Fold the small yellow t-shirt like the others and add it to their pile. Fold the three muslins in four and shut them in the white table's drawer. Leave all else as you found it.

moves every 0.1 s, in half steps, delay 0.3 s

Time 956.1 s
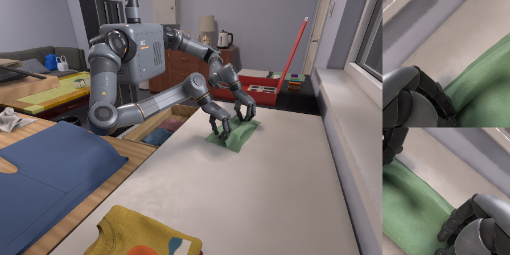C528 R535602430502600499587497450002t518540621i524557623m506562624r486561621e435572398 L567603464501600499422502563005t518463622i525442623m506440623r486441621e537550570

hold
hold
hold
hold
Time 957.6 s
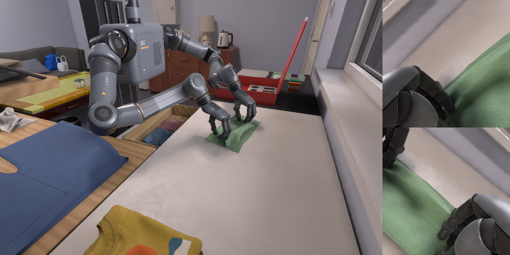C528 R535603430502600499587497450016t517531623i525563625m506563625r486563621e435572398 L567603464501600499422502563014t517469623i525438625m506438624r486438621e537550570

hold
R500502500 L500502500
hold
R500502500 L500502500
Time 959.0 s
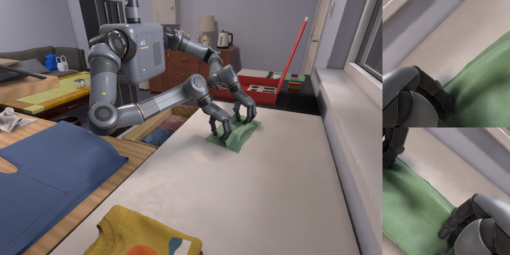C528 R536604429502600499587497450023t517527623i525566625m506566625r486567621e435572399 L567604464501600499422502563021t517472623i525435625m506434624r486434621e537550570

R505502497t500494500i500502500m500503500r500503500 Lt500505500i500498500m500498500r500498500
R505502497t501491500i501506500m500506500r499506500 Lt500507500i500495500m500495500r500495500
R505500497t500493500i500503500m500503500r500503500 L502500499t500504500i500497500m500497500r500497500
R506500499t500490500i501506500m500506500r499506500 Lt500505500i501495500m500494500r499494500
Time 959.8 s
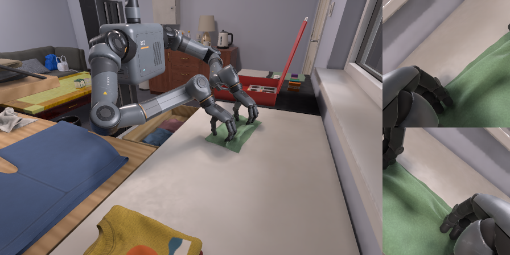C528 R538604428502600499587498450049t517512623i526577625m506577625r485577621e437572399 L568604463501600499422502563040t517482623i526425625m506425625r485425621e537550570

R505502497t500495500i500503500m500503500r500503500 Lt500503500i500498500m500498500r500498500
R505500497t500493499i501506500m500507500r499506500 Lt500507501i501495500m500494500r499495500
R505500497t500496499i500504500m500505500r500504500 L501500497t500505501i500498500m500498500r500498500
R505500497t500494499i501506500m500506500r500505500 Lt500509500i501494500m500494500r499494500
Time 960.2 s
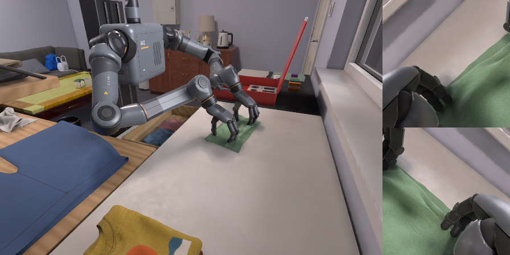C528 R540604427502600499587497450061t517505623i527583625m506583625r484583621e437572399 L568604463501600499422502563048t517485623i527421625m506421625r484420621e537550570

R505500497t500500501m500504500r500504500 L500502500t500505500i500498500m500498500r500498500
R506500499t500500501i500505500m500505500r500505500 L500502500t500509499i501493500m500494500r499494500
R506500499 Lt500506500i500495500m500497500r500498500
R505500497t500498500i500505500m500505500r500505500 L502502499t500510499i501491500m500493500r499494500
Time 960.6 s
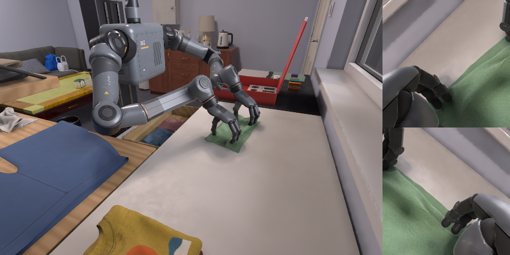C528 R541604427502600499587498450073t517499622i527589625m506589625r484589621e438572399 L568604463501600499422502563059t517492624i527417625m506416624r484416621e537550569

R506500494m500503500 Lt500505500i501492500m500494500
Lm500494500
Lt500498500i500501500m500495500
Lt500493501m500501500r500504499
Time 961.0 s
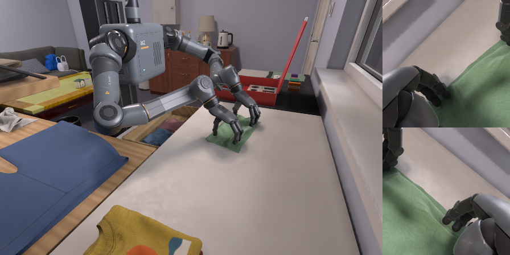C528 R542604426502600499587498450079t517499623i528594625m506595625r483594621e439572399 L568605463501600499422502563073t517500623i528409625m506411624r484411622e537550569

Lt500485501i499508501m500506500r500505500
Lt501477500i499511501m500509500
Lt501482500r500503500
Lt501491499i500505499m500505500r500505500
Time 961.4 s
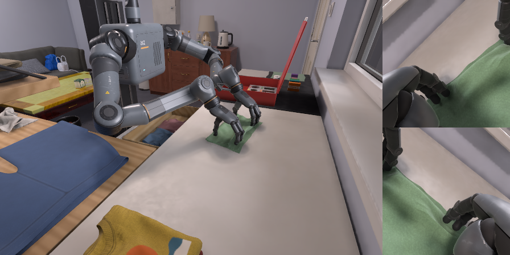C528 R542604426502600499587497450081t517498623i528595625m506595625r483595621e439572399 L568605463502600499422502563074t517498624i528408625m506408624r484411621e537550569

Lt500497499i500504499m500507500r501509500
Li500504499m500508500r501510500
Lt499500500r501509500
Li500502500m500504500r501506500
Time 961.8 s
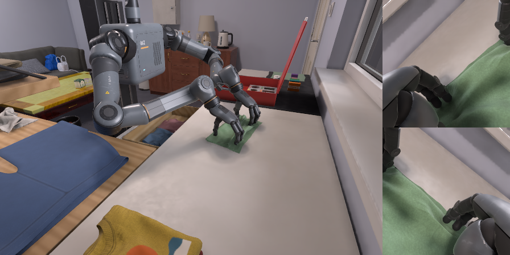C528 R542604426502600499587497450081t517498623i528595625m506595625r483595621e439572399 L568604463501600499422502563047t517481624i527419625m506417624r484416621e537550569

Li500502500m500503500r500504500
Lr500503500
hold
Lt500503500i500498500m500497500r500497500
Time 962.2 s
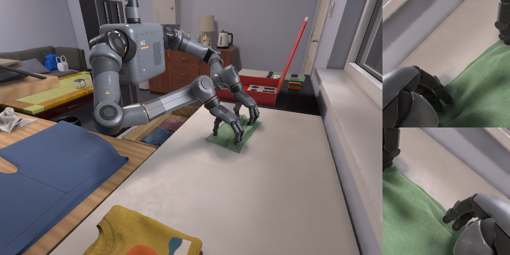C528 R542604426502600499587497450081t517498623i528595625m506595625r483595621e439572399 L568604463501600499422502563041t517481623i526422625m506424624r485427621e537550569

L500500500t500507500i500495500m500493500r499491500
Lt500509500i501493500m500491500r499488500
Lt500508500
Lt500506500
Lt500504500
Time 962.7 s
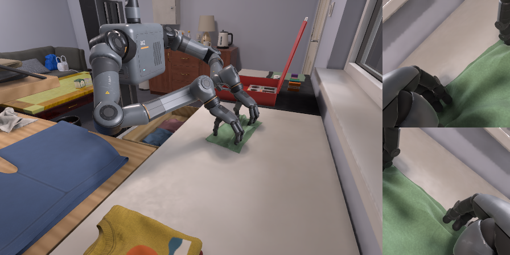C528 R542604426502600499587497450081t517498623i528595625m506595625r483595621e439572399 L568604463501600499422502563047t517485623i527420625m506421624r485423621e537550569

Lt500503500
L500502500t500503500i500499500m500498500r500498500
L498502501
L497502502t500504500i500497500m500497500r500497500
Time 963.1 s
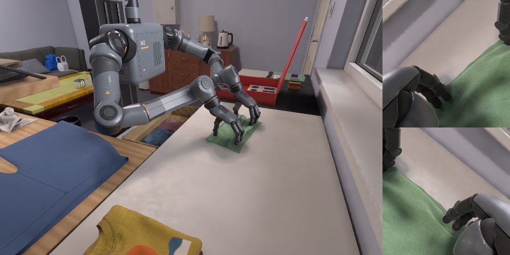C528 R542604426502600499587497450081t517498623i528595625m506595625r483595621e439572399 L568604462501600499422502563059t517492623i527416625m506416624r484416621e537550569

L498504504t500503500
L498502504t500504500i500497500m500497500r500497500
L496502505
Lt500504500i500497500m500497500r500497500
L497502502
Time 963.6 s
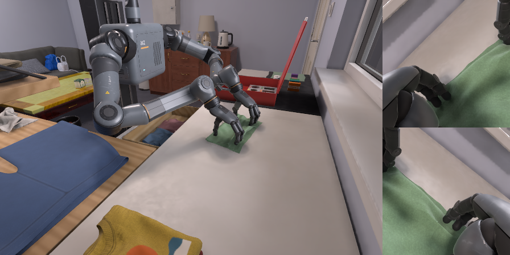C528 R542604426502600499587497450081t517498623i528595625m506595625r483595621e439572399 L568605463501600499422502563064t517495623i527414625m506414624r484414621e537550570

L497502502t500504500i500497500m500497500r500497500
L498502504m500497501
L498502504t501505500i500497500m500495501r500497500
L498502504
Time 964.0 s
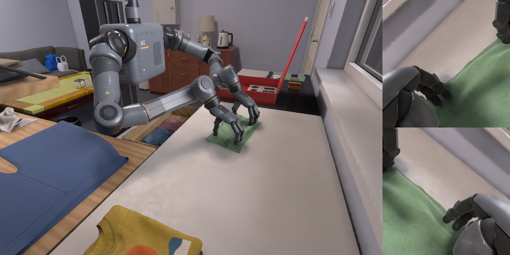C528 R542604426502600499587497450081t517498623i528595625m506595625r483595621e439572399 L567605463501600499422502563070t516498624i527411625m506411624r484410621e536551570

L498502504t501504500i500497500m500494500r500497500
hold
L499502503t500503500i500497500m500494500r500497500
L498500504m500494500
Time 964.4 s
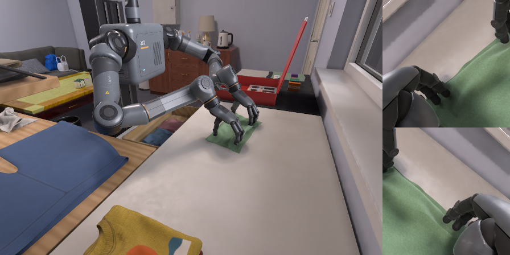C528 R542604426502600499587497450081t517498623i528595625m506595625r483595621e439572399 L566605464502600499422502563078t517502624i528408625m506407625r483407621e536551571

L497502502t499505499i500497500m500494500r500497500
L497502502
L497500502t500504499i500497500m500496499r500497500
L498500504
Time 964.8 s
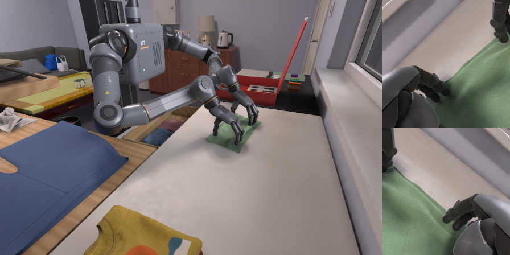C528 R542604426502600499587497450081t517498623i528595625m506595625r483595621e439572399 L566604465501600499422502563085t517505624i528405625m506401625r483404621e536551571

L498502504t500499500i500499500
Lt500497501m500502501
L500502500m500504501
Lt500497501
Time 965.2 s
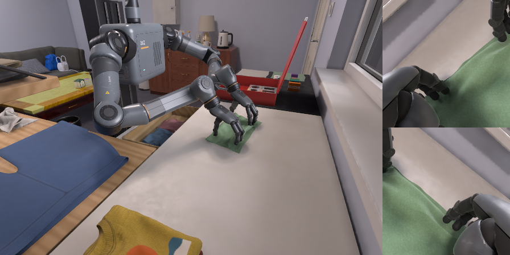C528 R542604426502600499587497450081t517498623i528595625m506595625r483595621e439572399 L565605465502600499422502563092t517508623i528401625m506398624r483401621e536551572

Lm500503500
Lm500503500
hold
Lt500497500m500502500
